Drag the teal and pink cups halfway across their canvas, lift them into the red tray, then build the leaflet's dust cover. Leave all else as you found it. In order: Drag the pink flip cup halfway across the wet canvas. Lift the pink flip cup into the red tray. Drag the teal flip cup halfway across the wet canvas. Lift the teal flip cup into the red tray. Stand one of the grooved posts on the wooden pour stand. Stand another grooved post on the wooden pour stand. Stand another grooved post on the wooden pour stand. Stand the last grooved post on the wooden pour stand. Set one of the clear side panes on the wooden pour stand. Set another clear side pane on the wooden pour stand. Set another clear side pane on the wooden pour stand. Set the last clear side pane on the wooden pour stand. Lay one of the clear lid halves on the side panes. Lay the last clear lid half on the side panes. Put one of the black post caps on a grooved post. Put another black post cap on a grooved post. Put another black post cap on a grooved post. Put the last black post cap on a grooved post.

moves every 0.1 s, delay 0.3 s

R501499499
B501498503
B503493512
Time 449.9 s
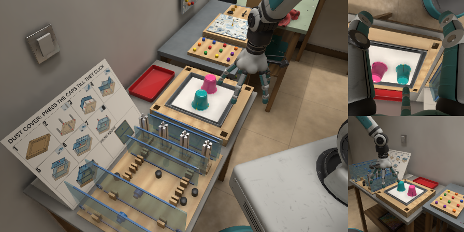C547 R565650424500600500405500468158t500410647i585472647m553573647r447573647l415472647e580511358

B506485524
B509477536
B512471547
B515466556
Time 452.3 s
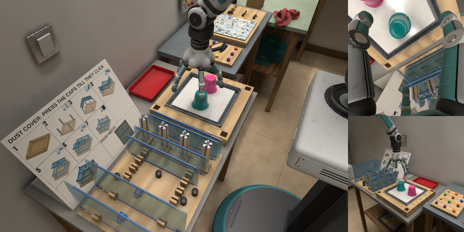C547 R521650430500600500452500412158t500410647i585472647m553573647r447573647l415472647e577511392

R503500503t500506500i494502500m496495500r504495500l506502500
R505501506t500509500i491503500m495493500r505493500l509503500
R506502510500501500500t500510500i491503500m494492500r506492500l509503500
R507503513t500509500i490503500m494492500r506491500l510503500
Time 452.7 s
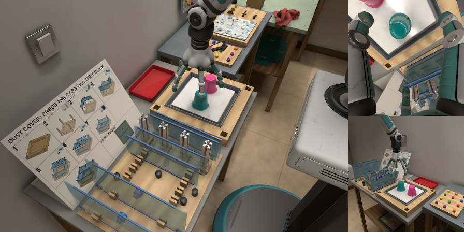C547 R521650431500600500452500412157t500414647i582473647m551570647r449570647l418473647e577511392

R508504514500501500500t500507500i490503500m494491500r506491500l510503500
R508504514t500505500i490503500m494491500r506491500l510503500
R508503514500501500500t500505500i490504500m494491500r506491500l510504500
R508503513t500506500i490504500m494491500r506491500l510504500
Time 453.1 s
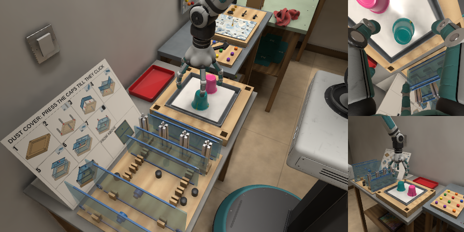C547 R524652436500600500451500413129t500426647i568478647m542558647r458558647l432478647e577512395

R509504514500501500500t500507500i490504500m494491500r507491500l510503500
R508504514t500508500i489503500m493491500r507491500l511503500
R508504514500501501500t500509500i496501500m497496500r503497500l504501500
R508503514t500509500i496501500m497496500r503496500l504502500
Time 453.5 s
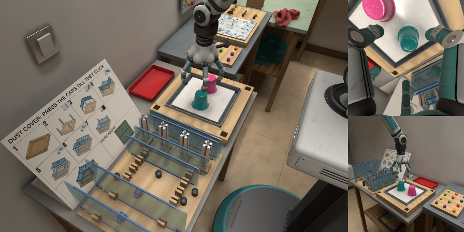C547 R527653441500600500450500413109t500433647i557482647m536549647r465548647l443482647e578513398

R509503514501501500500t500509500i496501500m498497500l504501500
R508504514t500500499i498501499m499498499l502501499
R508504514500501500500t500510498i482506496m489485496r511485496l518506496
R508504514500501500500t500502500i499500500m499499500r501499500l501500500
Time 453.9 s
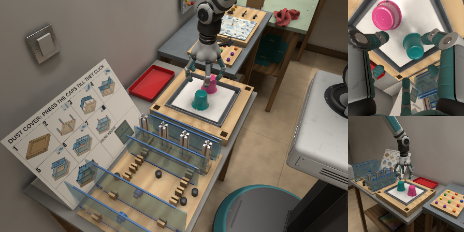C547 R530655448500600500449500414091t500445647i550484647m531542647r469542647l450484647e578515402

R508504514500501500500t500504500i497501500m498498500r501498500l503501500
R508504514500501500500t500499500i507498501m504506501r495506501l493498501
R508503514
R508503513501501500500
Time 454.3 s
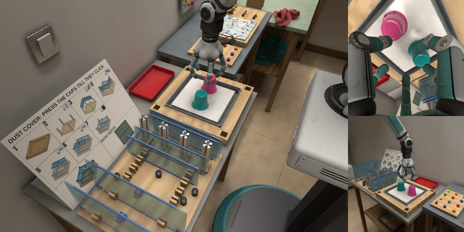C547 R533657454500600500448500415080t500449646i544486646m527537646r473537646l456486646e578517406

R508504513
R507503512500501500500
R506502511
R504501507
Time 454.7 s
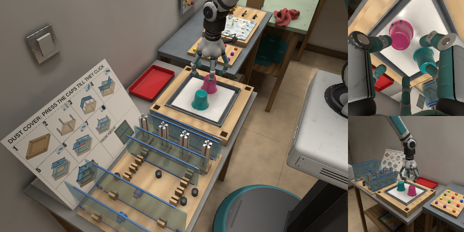C547 R536659459500600500447500415085t500449646i548485646m529541646r470541646l452485646e579519409

R503501504
hold
hold
hold
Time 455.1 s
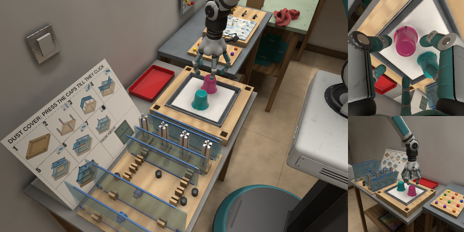C547 R537660463500600500446500416085t500449646i548485646m530541646r470541646l452485646e579520411

hold
hold
R502499499
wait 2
R501499499
hold
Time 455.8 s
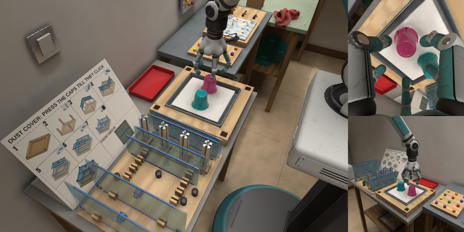C547 R538660463500600500446500416085t500449646i548485646m530541646r470541646l452485646e579520411

Rt500501500i499500500m499499500r501499500l501500500
R501505500500501500500t500504500i496501500m497496500r503496500l504501500
R502511500
R503518500t500504500i496501500m497496500r503496500l504501500
R503522500t500504500i496501500m497496500r503496500l504501500
R503525500t500504500i496501500r503496500l504501500
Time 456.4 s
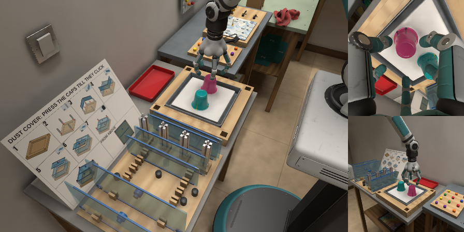C547 R538663463500600500446500416078t500452646i545485646m527538646r472538646l455485646e579521412

R502523500t500504500i496501500m498497500r503496500l504501500
R501518500t500504500i496501500m498497500r503496500l504501500
R501512499t500504500i496501500m498497500r503496500l504501500
R501506499t500504500i496501500m498497500r503496500l504501500
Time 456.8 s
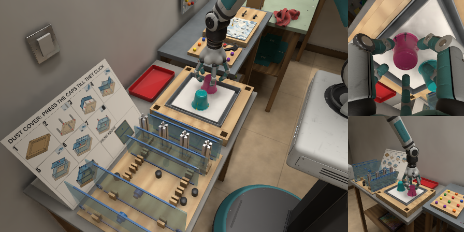C547 R539674463500600500446500416068t500457646i541487646m524534646r476533646l459487646e575527417

Rt500504500i496502500m498497500r503496500l504502500
Rt500504500i496502500m498497500r503496500l504502500
Rt500504500i496501500m498497500r503496500l504501500
Rt500504500i496501500m498497500r503496500l504501500
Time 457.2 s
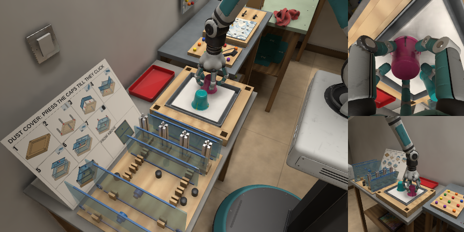C547 R539676463500600500446500416059t500462646i537488646m522531646r479529646l463488646e574529418

Rt500504500i496501500m498497500r503496500l504501500
Rt500499500i496501500m498497500r501500500l504501500
Ri501500500m498497500r500500499l504501500
Rm498497500l499500500
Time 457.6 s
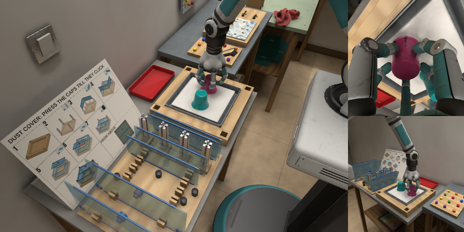C547 R539676463500600500446500416050t500466646i533489646m520527646r481525647l468489646e574529418

Rt500502500i496501499m499498499r503496499l503501499
Rt500506498i491503497m496495497r506492497l508503497
Rt500509497i487504495m493491495r508489495l512504495
Rt500509497l512504495
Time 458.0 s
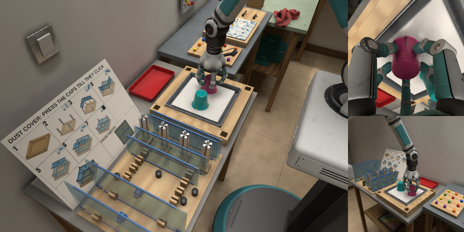C547 R539676463500600500446500416050t500464646i533489646m519525646r482525646l468489647e574529418

hold
R500499500i488504496
R497499500
R493499500i489504496
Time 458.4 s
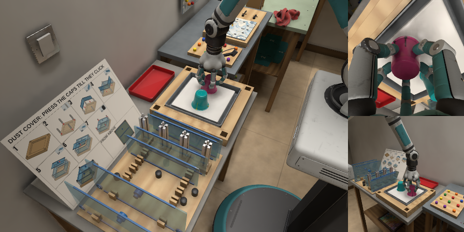C547 R539676463500600500446500416046t500466646i531490646m518525645r483524646l470490646e574529418

R487499500
R481499499
R478500497
R477499495
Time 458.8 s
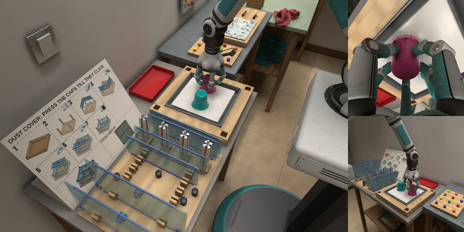C547 R534676463500600500445500416046t500467646i531490646m518525645r483524646l470490646e573530418

R478499493500500501500
R478499491
R480499487
R481499485
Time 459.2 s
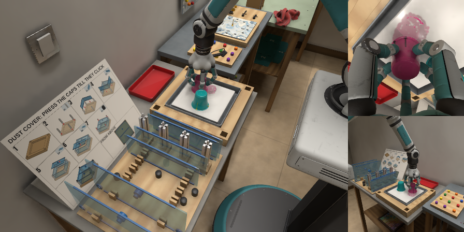C547 R526676462500600500445500416046t500467646i531490646m518525645r483524646l470490646e568532417

R483499484
R485499484
R489499486
R494499490
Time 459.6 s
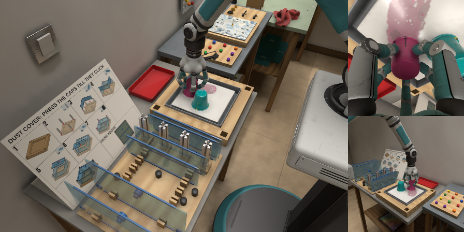C547 R517676456500600500445500416046t500467646i531490646m518525645r483524646l470490646e564533413

R498497495
R500495499
R501490500
R501485500
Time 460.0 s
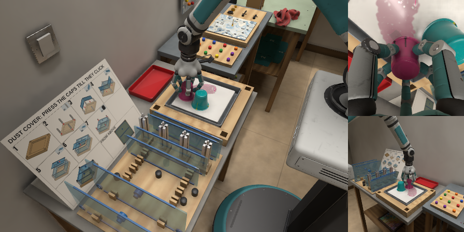C547 R513675451500600500445500416046t500467646i531490646m518525645r483524646l470490646e562533411

R501481500
R501481500
R501486500
R501491500
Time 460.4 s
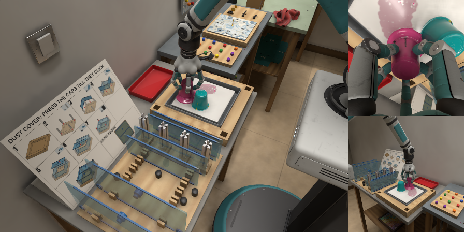C547 R513670451499600500445500416046t500467646i531490646m518525645r483524646l470490646e564529409

R501495500
hold
hold
Rm494492497r508490495l511504496
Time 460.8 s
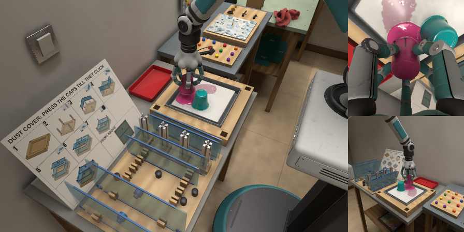C547 R514666451500600500445500416046t500467646i531490646m518525645r483524646l470490646e566527408

hold
hold
hold
hold
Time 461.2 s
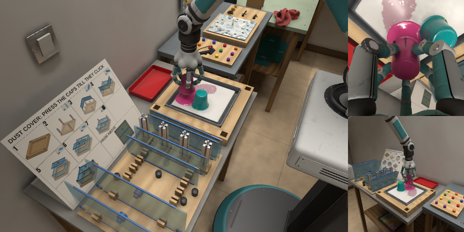C547 R513666451500600500445500416046t500467646i531490646m518525646r483524646l470490646e566527408

hold
hold
hold
R496500502
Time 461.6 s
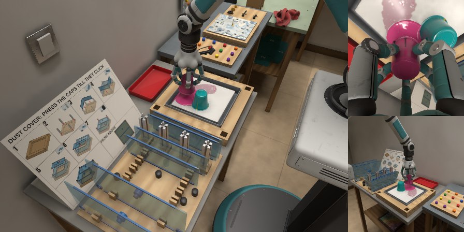C547 R513666451500600500445500416046t500467646i531490646m518525646r483524646l470490646e566527408

R488501505
R476503509
R466504513
R457506516
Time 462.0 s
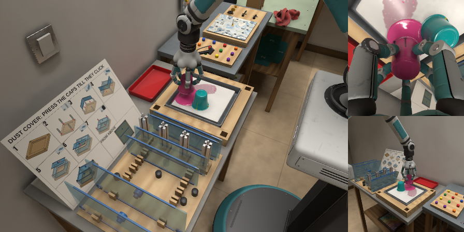C547 R510667453500600500445500416046t500467646i531490646m518525646r483524646l470490646e564528408

R452506519
R449507520
R450507519
R456512517
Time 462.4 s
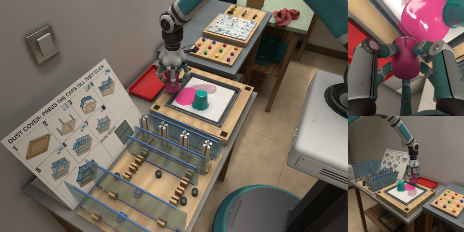C547 R491669460500600500446500416046t500467646i531490646m518525646r483524646l470490646e556541412

R464517514
R476523509
R487525505
R495523503
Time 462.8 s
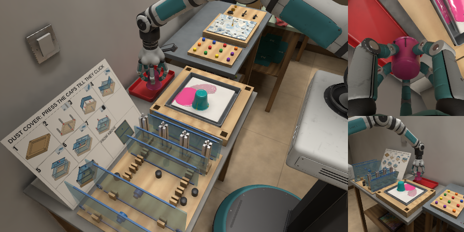C547 R473676467500600499446500416046t500467646i531490646m518525646r483524646l470490646e547562415

R499518501
R501510500
R501504500
hold
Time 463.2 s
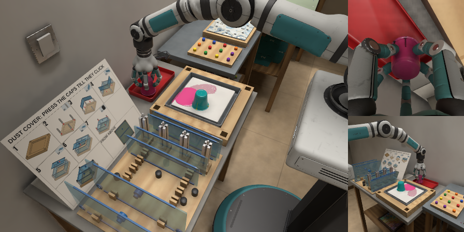C547 R470685468500600500446500416046t500467646i531490646m518525646r483524646l470490646e544574416

hold
hold
Rt500504499i494502498m497496498r504495497l505502498
Rt500499500i499500500m500499500r500499500l501500500
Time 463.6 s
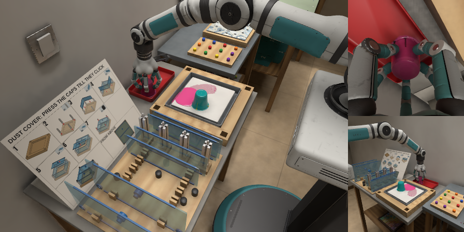C547 R470686468500600500445500416046t500467646i531490646m518525646r483524646l470490646e544574416

Ri501500500m500501500r500501500l499500500
Rm500501500r500501500
Rt500499500i501500500m501501500r500501500l499500500
R501498500m501501500r499501500
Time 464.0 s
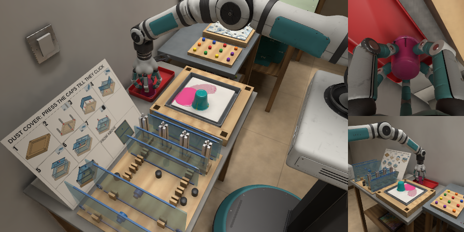C547 R470686468500600500445500416049t500465646i532490646m519526646r482525646l469490646e544574416

R501492500t500495500i505498500m503504500r497504500l495498500
R502485500t500491500i509497500m506508500r493509500l491497500
R504476499t500489500i511496500m507510500r491511500l488496500
R508470496t500488500i511496500m508511500r491511500l488496500
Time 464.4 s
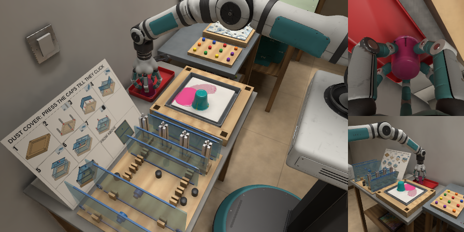C547 R470685468500600500445500416053t500463646i534489646m520528646r481527646l467490646e544574416

R516469492t500493500i508497500r494508500
R526473487l495498500
R537480482
R543486478
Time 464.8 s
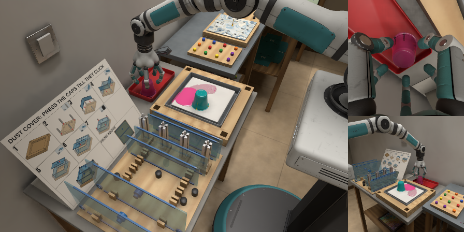C547 R475673465499600500445500416084t500449646i547485647m529540646r471540647l453485647e547561415

R547491476
R548492475
R548492475
R548491475
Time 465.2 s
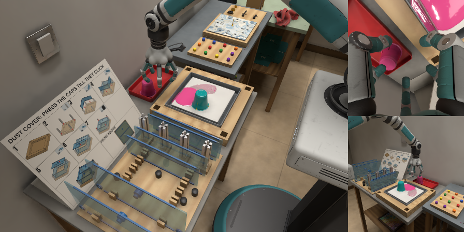C547 R493667456499600500445500416085t500449646i548484646m530541646r470541646l452484647e555540410

R548491475
R547492476
R543493478
R537493482
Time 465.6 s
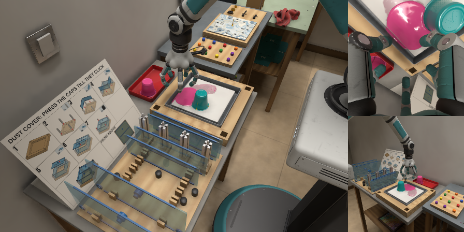C547 R510664447499600500445500416085t500449646i548484646m530541646r470541646l452484647e565525405

R526495487
R516497492
R508498496
hold
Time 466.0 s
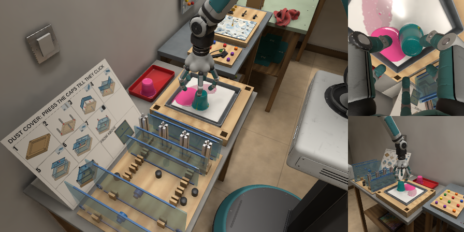C547 R526662439499600500445500416085t500449646i548484646m530541646r470541646l452484647e573517401

hold
hold
R501505500t500503500i497501500m498497500r502497500l503501500
R501511500t500504500i495502500m497496500r503496500l505502500
